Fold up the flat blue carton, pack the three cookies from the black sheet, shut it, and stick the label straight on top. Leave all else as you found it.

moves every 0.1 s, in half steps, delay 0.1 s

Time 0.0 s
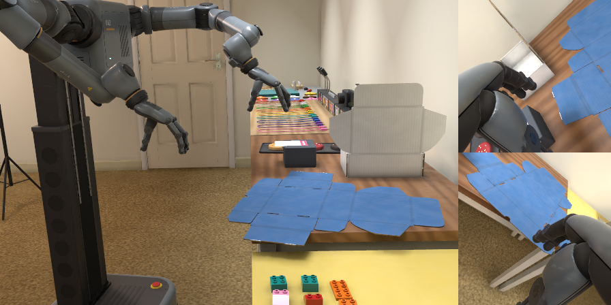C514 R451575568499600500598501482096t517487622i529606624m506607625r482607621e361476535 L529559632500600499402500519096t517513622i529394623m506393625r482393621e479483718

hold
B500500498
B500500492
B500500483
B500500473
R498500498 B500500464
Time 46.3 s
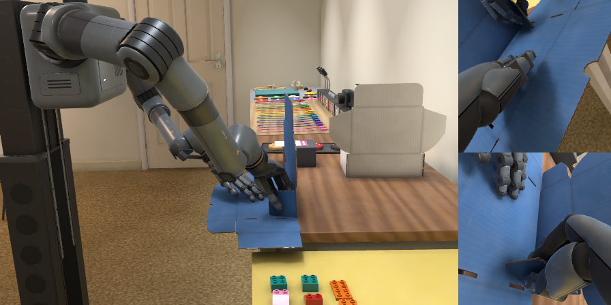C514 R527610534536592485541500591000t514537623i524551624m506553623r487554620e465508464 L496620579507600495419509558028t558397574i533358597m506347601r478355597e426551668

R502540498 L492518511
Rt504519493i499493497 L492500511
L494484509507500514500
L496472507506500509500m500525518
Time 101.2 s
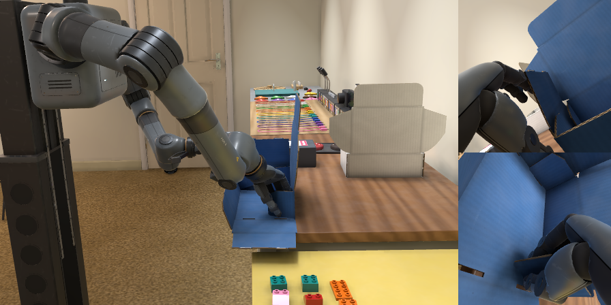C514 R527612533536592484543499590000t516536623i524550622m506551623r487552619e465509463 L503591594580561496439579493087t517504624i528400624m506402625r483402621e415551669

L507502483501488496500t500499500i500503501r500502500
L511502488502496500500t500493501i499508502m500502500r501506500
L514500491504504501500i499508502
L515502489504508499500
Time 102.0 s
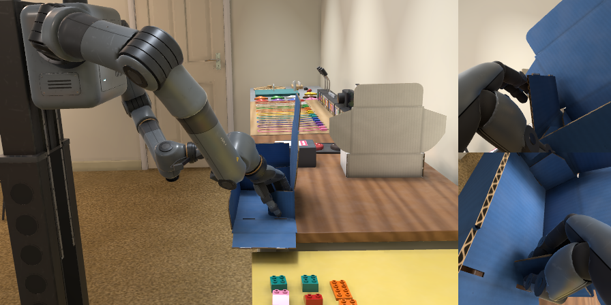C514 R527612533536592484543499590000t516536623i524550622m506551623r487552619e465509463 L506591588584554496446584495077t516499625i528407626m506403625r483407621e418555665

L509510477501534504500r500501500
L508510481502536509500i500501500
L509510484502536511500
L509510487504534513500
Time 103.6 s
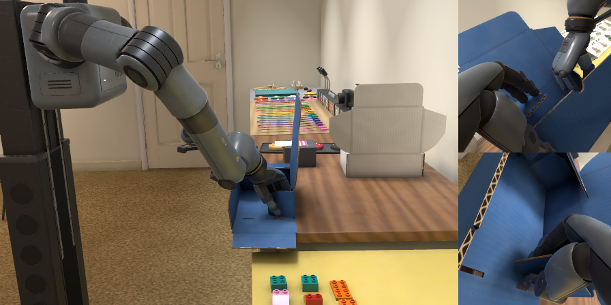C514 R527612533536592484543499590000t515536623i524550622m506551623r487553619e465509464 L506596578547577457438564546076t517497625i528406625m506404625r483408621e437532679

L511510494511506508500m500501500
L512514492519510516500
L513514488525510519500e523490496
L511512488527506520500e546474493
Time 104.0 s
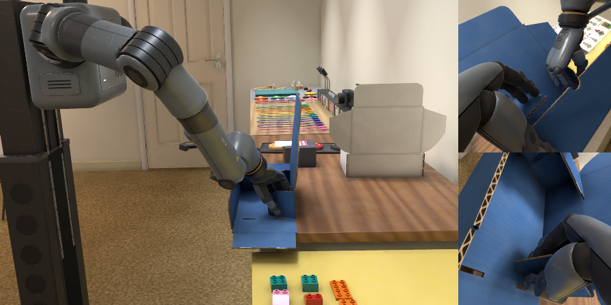C514 R527612533536592484543499590000t515536623i524550622m506551623r487553619e465509464 L506597577538584462436554555075t517497625i528407626m506404625r483408621e440530679

L509514494521502516500
L508514500512502511500
hold
hold
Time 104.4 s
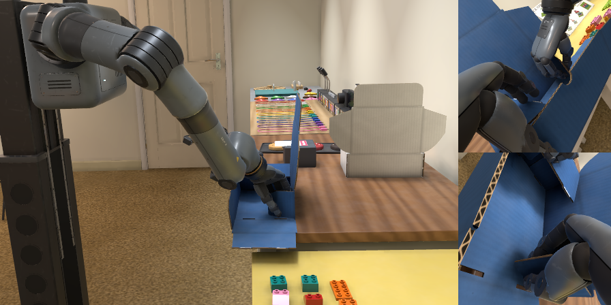C514 R527612533536592484543499590000t515536623i524550622m506551623r487553619e465509464 L506599576530591472434541563075t517497625i528407626m506405625r483407621e446526678

hold
Lr500501500
hold
Lt500501500i500499500m500499500r500499500
Lt500505499i500498499m500502500r500501500
Lt500499499i500504499m500507500
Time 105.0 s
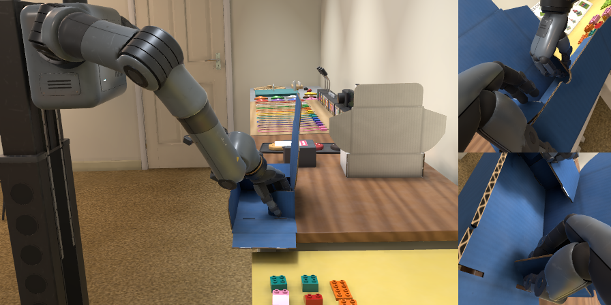C514 R527612533536592484543499590000t515536623i524550622m506551623r487553619e465509464 L506599576530591472434541563075t517497625i528407626m506405625r483407621e446526678

Lt500494499i499509499m500511500r500501500
Lt500492499i499511500m500499500
Li499510500
Lt500497500i500501500m500501499r500501500
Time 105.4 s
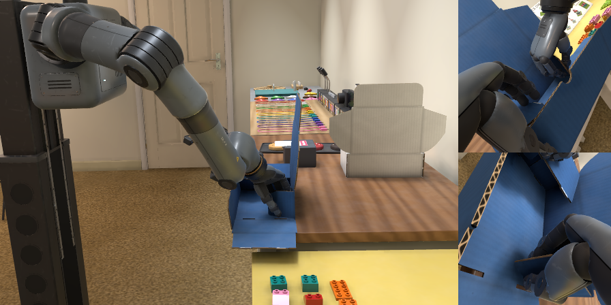C514 R527612533536592484543499590000t515536623i524550622m506551623r487553619e465509464 L506599576530591472434541563066t517495624i527416625m506408625r483407621e446526678

Lr500502500
L505504497t500495500i500501500m500508500
L503504496t500494500m500506500
L503504496i500503500r500502500
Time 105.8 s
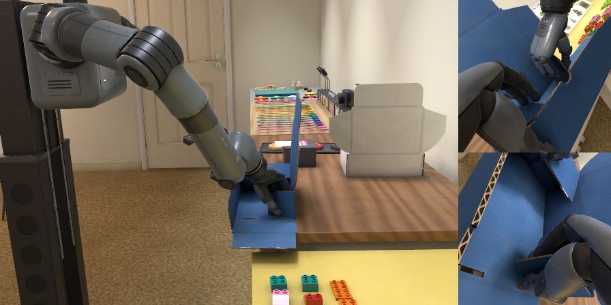C514 R527612533536592484543499590000t515536623i524550622m506551623r487553619e465509464 L506599576530591472434541563063t517493624i527417625m506410624r483408621e446526678

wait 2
L506504499r500502500
hold
Lt500494500i500503500m500506500
L509506498
Lr500502500
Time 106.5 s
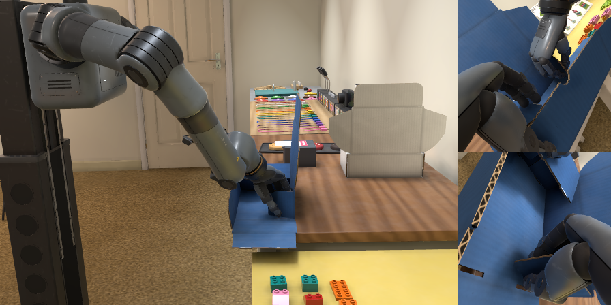C514 R527612533536592484543499590000t515536623i524550622m506551623r487553619e465509464 L506599576530591472434541563056t517490624i526421625m506413624r484411621e446526678

Lt500494500i500502500m500505500
Li500502500m500505500
Lt500494500r500502500
Lt500494500i500502500m500505500
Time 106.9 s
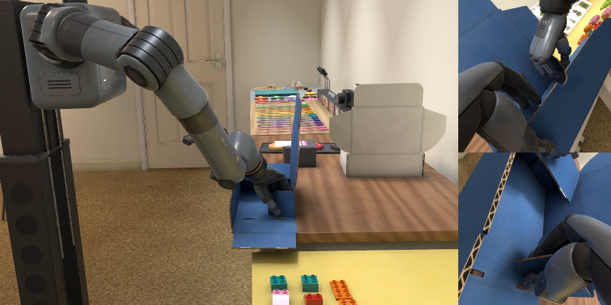C514 R527612533536592484543499590000t515536623i524550622m506551623r487553619e465509464 L506599575530591472434541563053t517488624i526423625m506415625r484412621e446526678

hold
Lt500494499i500502499m500505499r500501500
Lt500494499r500501500
Li500502500m500505500
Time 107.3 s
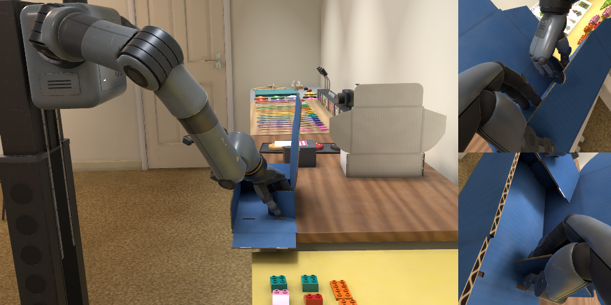C514 R527612533536592484543499590000t515536623i524550622m506551623r487553619e465509464 L506599575530591472434541563047t517485623i526426624m506418624r484414621e446526678

Lt500495500m500505500r500501500
Li500502500r500501500
Lt500494500i500502500m500505500
Li500502500r500501500
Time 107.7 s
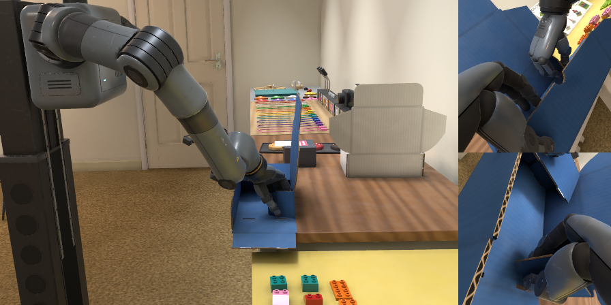C514 R527612533536592484543499590000t515536623i524550622m506551623r487553619e465509464 L506599575530591472434541563044t517484624i526427624m506420625r484415621e446526678

L511506498507498505500t500497500i500501500m500502500
L513510495517494516500t500501500i500499500m500499500r500499500
L517516497525494526500r500499500
L516524501529496528500t500501500i500498500m500498500r500499500
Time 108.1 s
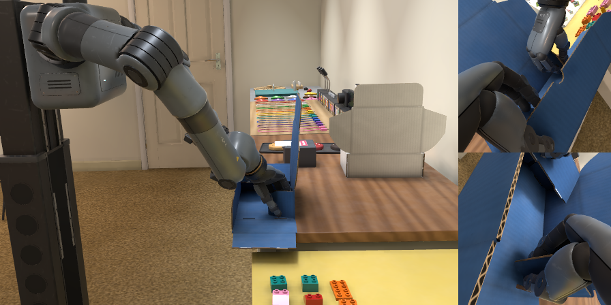C514 R527612533536592484543499590000t515536623i524550622m506551623r487553619e465509464 L507600575521596482429528564045t518485624i526427624m506420625r484414621e455520675

L514524513527502528500i500499500r500501500
L510520522523510527500t499501500i500499500m500499500r500501500
L509514526518520522500t499504500i500496500m500496500r500498500
L507510526511530516500t499505500m500498500r500498500
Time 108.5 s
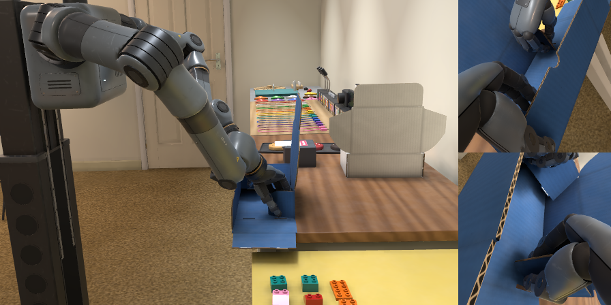C514 R527612533536592484543499590000t515536623i524550622m506551623r487553619e465509464 L507604579504600498431504573048t518486624i526426624m506418625r484413620e466508669

L505506524504532509500i500495500m500497500r500496500
L504504521501532504500t500503500i501492500r500496501
L511504518500532500500t500502500r500497501
L524504515496532497500
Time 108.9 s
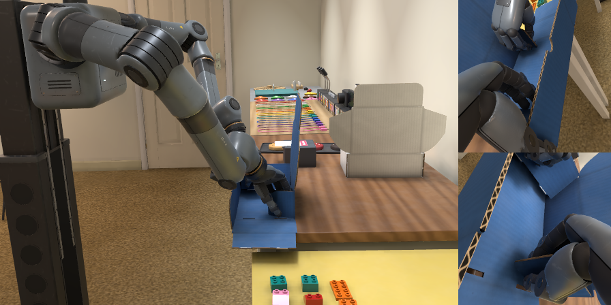C514 R527612533536592484543499590000t515536623i524550622m506551623r487553619e465509464 L507604584501600500451501587058t517491624i527417624m506415625r483407621e468500669

L535506509495530493500t500498500i500500501m500502500r500503500
L538506506498530487500r500505500
L534504505501530484500t500495500i500504500m500500499r500499500
L528504504501528484500t500494499m500502499r500501500
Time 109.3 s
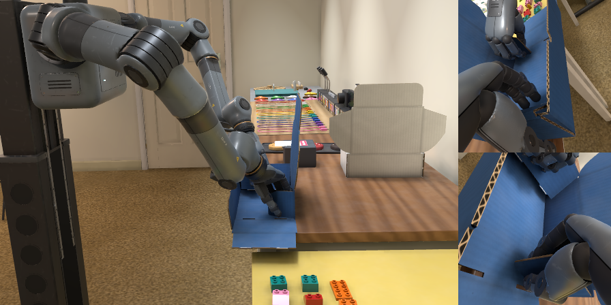C514 R527612533536592484543499590000t515536623i524550622m506551623r487553619e465509464 L513604586510599497473506596056t517489624i527418625m506415625r484410621e469500667

L524506501503528484500
L522508500505526483500t500495500i500503500m500504500r500501500
L524506503504526480500t500496500i500504500m500504500r500501500
L524506503504524480500i500505500m500504500
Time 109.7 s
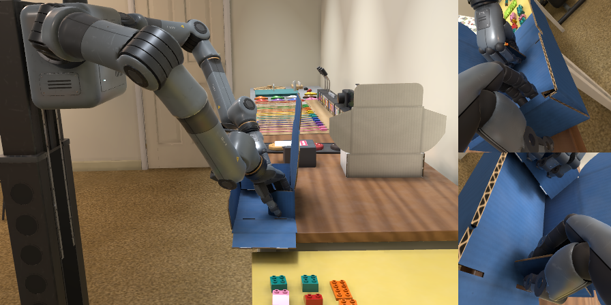C514 R527612533536592484543499590000t515536623i524550622m506551623r487553619e465509464 L517604586523597496494506600047t517482623i527420625m506418624r484410621e470502667

L524508503503520476500t500497500i500505500m500504500
L524510501502514470500t500497500i500505500m500503500r500501500
L525514499501508465500t500497500i500505500m500503500
L523514496498504459500t500497499i500505499m500503500
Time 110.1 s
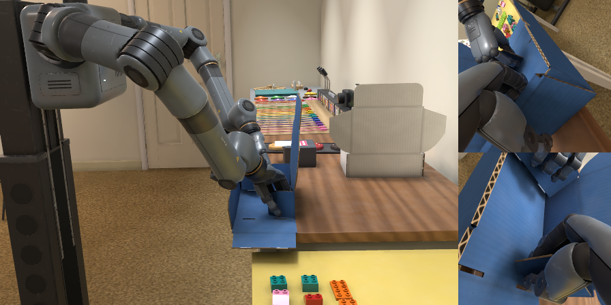C514 R527612533536592484543499590000t515536623i524550622m506551623r487553619e465509464 L522605586540591494506504600041t517479623i526423625m506422624r484410621e467506669

L523520498497500463500t500497499i500505499m500503500r500501500
L520530502499498475500t500496499i500505499m500503500
L516532501501498486500t500496500i500505500r500501500
L510530500t500495500i500505500m500502500r500501500
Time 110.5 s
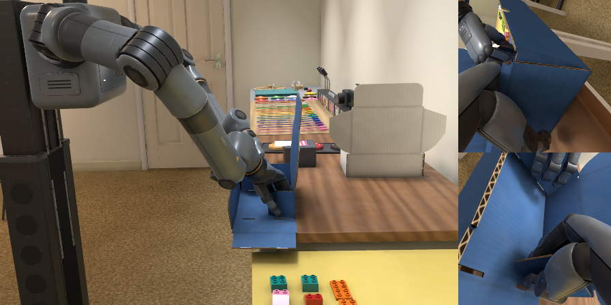C514 R527612533536592484543499590000t515536623i524550622m506551623r487553619e465509464 L526608586560580493507504600033t517476622i526427624m506426624r484411621e455524673

L505524503t500494500i500506500m500503500r500502500
Lt500494499i500506499m500504500
L507520504t500493498i499506499m500505499r500502500
Lt500493498i499507499m500505499r500502500
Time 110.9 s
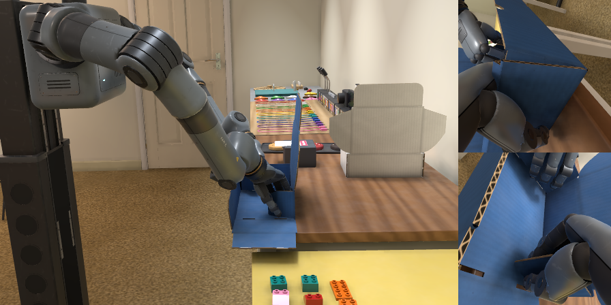C514 R527612533536592484543498590000t515536623i524550623m506551623r487553619e465509464 L526609586560580494506503600021t517469622i525432624m506430624r484413621e455526672

L507518504t501492498i499507499r500502500
L507516504t501491498i499507499m500503500r500502500
Lt501490497i499507498m500503500r500502500
L507514504t501489497i499508498m500503500r500503500
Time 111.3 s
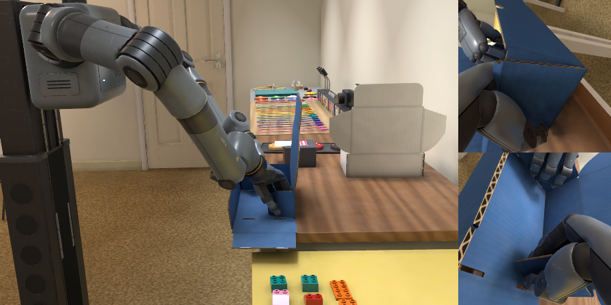C514 R527612533536592485543498590000t515536623i524550623m506551623r487553619e465509464 L526609586560580495506502600016t517467622i525435624m506434623r484415621e455525672

L507512504496502497500t501488496i499509497m500503499
L507508504t501487496i499509498m500503499r500503500
L507504504495504497500t501486495m500503499r500503500
L507502504493504496500t501485495i499509498r500503500
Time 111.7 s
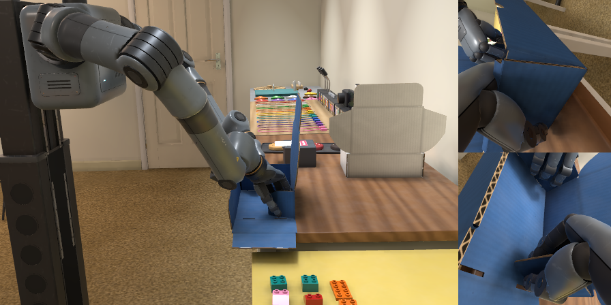C514 R527612533536592485543498590000t515536623i524550623m506551623r487553619e465509464 L526609586560580494506503600012t517466622i525437624m506437623r484419621e455525673

L507500504488504498500t502483494i499510497m500503499r500503500
L507498504482504498500t502482494i499510497m500504500r500504500
L507498504478504500500t502480492i499511496m500504499
L505498503476504499500t501479492i499511496m500505499r500504499
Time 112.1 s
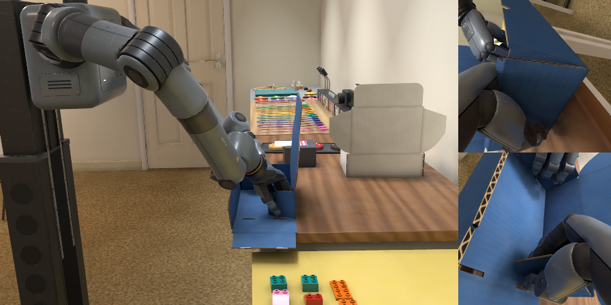C514 R527612533536592485543498590000t515536623i524550623m506551623r487553619e465509464 L526608587560579488505512599010t518465622i525440624m506438623r485423621e449530674

L505498503480504498500t501478491i499511496m500506498r500504499
L506500501t501477490i499511496r500504499
L506504499499504494500t501475489i499511496m500507497r500503500
L506506499508504491500t502474489i499512496r500503500
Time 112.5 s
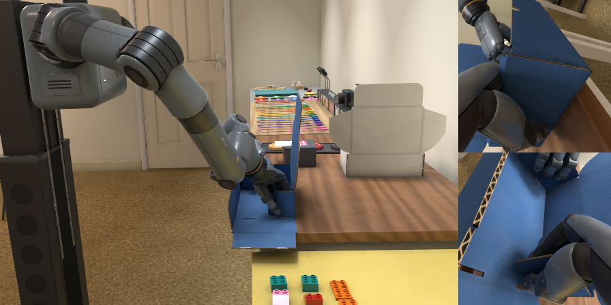C514 R527612533536592485543498590000t515536623i524550622m506551623r487553619e465509464 L526608587560578484505517598007t518464622i525441623m506439624r485427620e446533674

L505510497514504493500m500507497r500503500
L505514495516504491500i499512495m500508497r500503500
L505514495512504490500t501476489i499513495
L505514495t501476489m500508497r500503500
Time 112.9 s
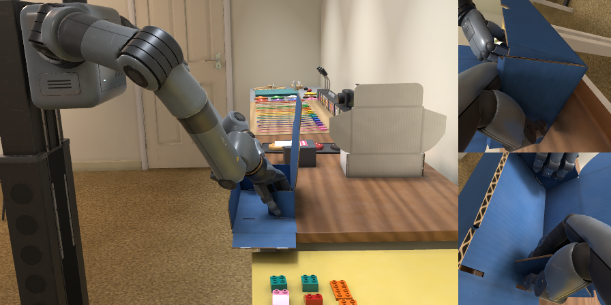C514 R527612533536592484543499590000t515536623i524550622m506551623r487553619e465509464 L526608587562578492505506600004t518462622i525442623m506440623r485431620e451528674

R499536494 L505514495
L505514495
Lr500502500
L505518495t500481492i499509497m500505498
L503528495495502495500t499486494i500507498m500504498r500501500
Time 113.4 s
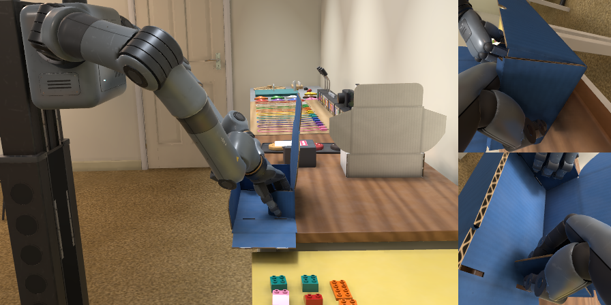C514 R527612533536592484543499590000t515536623i524550623m506551623r487553619e465509464 L526608587562578492506505600004t518462622i524442623m506441623r486434620e452528674

L503534496t501489496m500503499
R499536494 L502538498501504494500t501491497i500505499m500502500
R499536494 L503538496507504493500t501492498i500503499
L503538496512504492500t501493498m500501500
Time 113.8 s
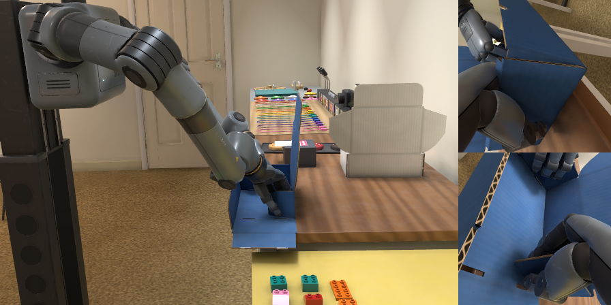C514 R526612533536592484543498590000t515536623i524551623m506551623r487554620e465510464 L526608587561579493506505600005t517464622i524443624m506441624r486434620e453527673

R499538494 L505536497512504490500t501494498i500503499
L505536497514504491500r500499501
R499538494 L504534499512502492500t501495499i500502500
hold
